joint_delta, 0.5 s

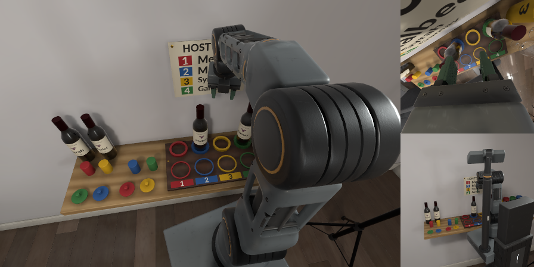R joints 14 -3 109 -5 60 17, 446 -108 300, 22 -13 -97, -48 -87 1, 48. Torso joints 464. Base. Camera 11 139 686, 59 -23 -77, -36 -93 0

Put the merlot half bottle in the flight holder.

R317532482469498645506 B500500500
